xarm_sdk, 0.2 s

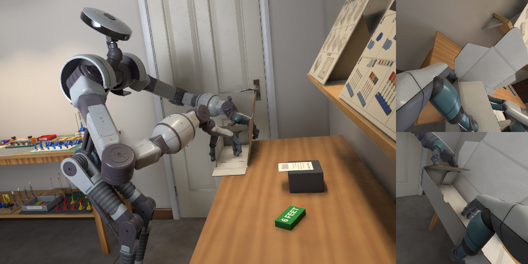R 616 -39 22, -2 4 -100, 85 53 1, 99, tips 21 -2 153, 30 118 155, 7 116 153. L 681 171 77, -16 -93 -34, -96 7 26, 119, tips 28 11 152, 28 -129 153, 6 -130 155. Base. Camera 871 -1488 495, -24 94 -23, 97 22 -13
right.set_servo_cartesian([615.8, -38.8, 21.8, 179.7, -2.4, 121.9])
right.set_gripper_position(704)
right.move_thumb(21.4, -2.3, 153.0)
right.move_index(30.2, 117.7, 155.0)
right.move_middle(6.6, 115.6, 152.5)
left.set_servo_cartesian([681.1, 171.1, 77.5, 142.7, -64.9, -59.8])
left.set_gripper_position(850)
left.move_thumb(27.6, 10.6, 151.6)
left.move_index(28.4, -129.5, 152.8)
left.move_middle(5.7, -130.2, 154.6)
base.move(0.0, 0.0, 0.0)

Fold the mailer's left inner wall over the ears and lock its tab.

right.set_servo_cartesian([614.5, -40.4, 8.5, 182.8, -3.3, 121.5])
right.set_gripper_position(700)
right.move_thumb(21.7, -0.7, 153.4)
right.move_index(30.1, 117.3, 155.0)
right.move_middle(6.1, 116.9, 154.4)
left.set_servo_cartesian([679.5, 167.9, 67.6, 160.3, -65.8, -76.3])
left.set_gripper_position(815)
left.move_thumb(19.6, 7.6, 151.6)
left.move_index(30.4, -121.5, 155.8)
left.move_middle(5.7, -130.8, 154.8)
base.move(0.2, -0.1, 0.0)
